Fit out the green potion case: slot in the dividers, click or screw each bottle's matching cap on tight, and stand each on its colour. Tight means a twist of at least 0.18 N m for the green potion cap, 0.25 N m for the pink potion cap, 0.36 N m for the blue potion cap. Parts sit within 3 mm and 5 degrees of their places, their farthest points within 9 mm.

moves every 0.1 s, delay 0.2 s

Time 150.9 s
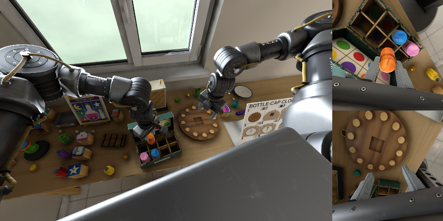C556 R551630337500600500569500427066e606537341 L480641309502600498437500422034e425544305 E480554

L500530499
L500532499
L500532499
L500529500
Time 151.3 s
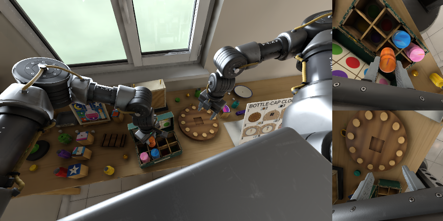C556 R551630337500600500569500427066e606537341 L480652308502600498437500422034e426552305 E480554

L500523500
L500517500
L500511500
hold
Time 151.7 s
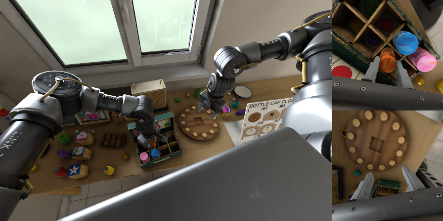C556 R551630337500600500569500427066e606537341 L480663308502600498437500422034e427561304 E480554

L500502500
hold
hold
L500501500500501500510
L499501500500501500507
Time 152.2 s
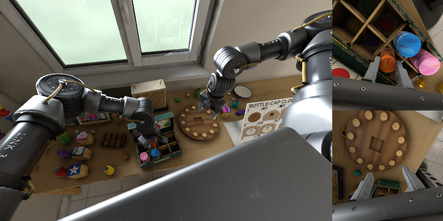C556 R551630337500600500569500427066e606537341 L480665308502600498437500422034e428563304 E480554

hold
hold
R497502502 L500496500
R491507505 L501490500
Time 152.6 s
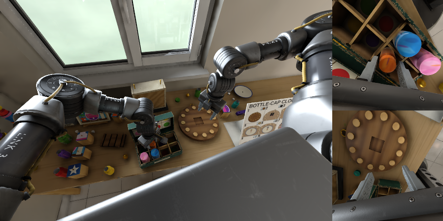C556 R551630337500600500569500427066e606537341 L480665308502600498436500423041e428563304 E480554

R484514510500499500495 L500483500
R476520515 L499477500
R467525518500499500493 L499476500
R460528521500498500500 L500480500
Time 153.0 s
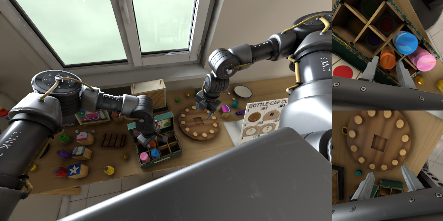C556 R545635341500600500569500428061e599540344 L480659308502600498436500423041e427558305 E480554

R455528522500498500497 L500488500
R453527522501498500500 L500495499
R452528521
R454529521501499501500e451519508
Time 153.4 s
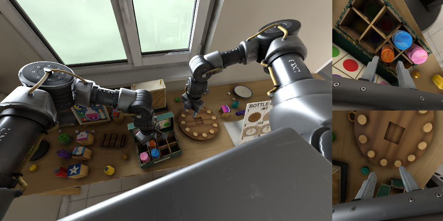C556 R528647349500600500571499430054e580548351 L480653308502600498436500423041e426554305 E480554

R459529520500498501500 L500500500
R466528517
R475524512501499500497
R483517509
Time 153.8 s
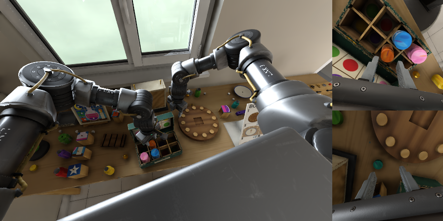C556 R513657356500600499573499431054e566554353 L480653308502600498436500423041e426554305 E480554

R490509505
hold
hold
hold
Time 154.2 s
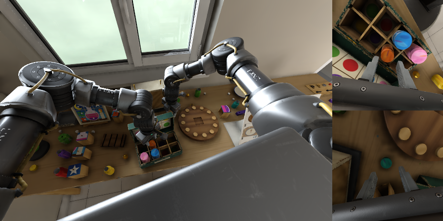C556 R506664359500600500573500432051e556560353 L480653308502600498436500423041e426554305 E480554

hold
hold
R500507501
R500515502
R500524503499499500500
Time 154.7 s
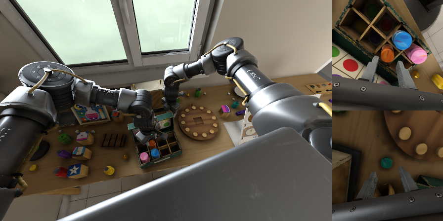C556 R506664359500600501573500432051e556560353 L480653308502600498436500423041e426554305 E480554

R500528503
R500528502
R500525500
R500517499
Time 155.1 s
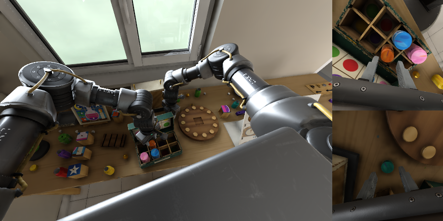C556 R506672360500600500573500432051e554565352 L480653308502600498436500423041e426554305 E480554

R500511499
R500505500
hold
hold
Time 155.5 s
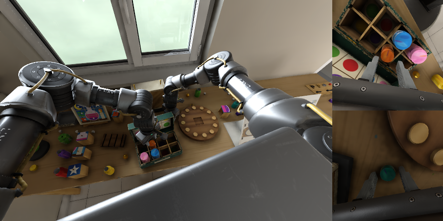C556 R506680360500600500573500432051e552571350 L480653308502600498436500423041e426554305 E480554

R499500500500500501460
R500500500500500501460
R500500499500500500460
R500499500500500500466
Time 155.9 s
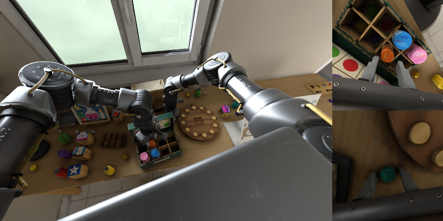C556 R506680360500600500573500432046e552571350 L480653308502600498436500423041e426554305 E480554

hold
R500500500
hold
hold
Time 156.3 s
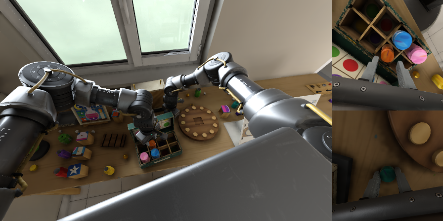C556 R506680360499600500573500432034e553571350 L480653308502600498436500423041e426554305 E480554

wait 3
R500490500
R500479500
R500467500
R504462499500502499500
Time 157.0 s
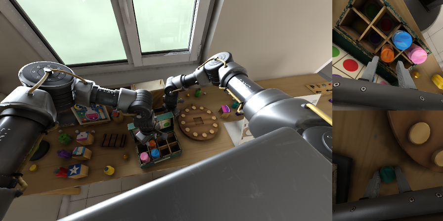C556 R506678360499600500574500432034e554569351 L480653308502600498436500423041e426554305 E480554

R514464502500506500500
R527471506500510500500
R543479510499516500500
R554485512499520500500
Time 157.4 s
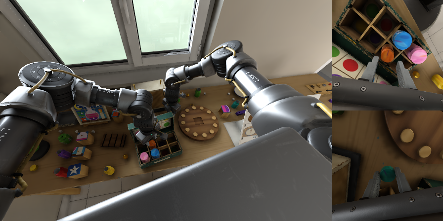C556 R508665360500600500571501430034e558561353 L480653308502600498436500423041e426554305 E480554

R562489514500523500500
R562491514500523499500
R562492514500523499500
R562493514500523500500e548493484
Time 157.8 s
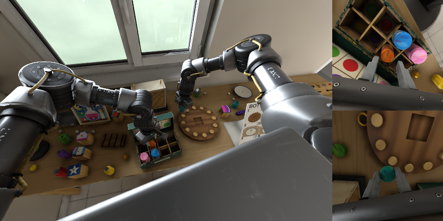C556 R528658365499600500551500414034e578556351 L480653308502600498436500423041e426554305 E480554

R563493514500524500500e545493483
R564493515500524499500e541492480
R563492514500523499500
R563492514500523500500
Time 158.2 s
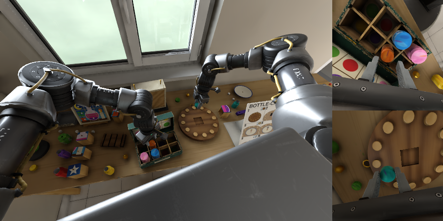C556 R554655372499600500520500402034e598553345 L480653308502600498436500423041e426554305 E480554

R562492514500523500500
R562491514500523499500
R563490515501523499500
R563491514501523499500
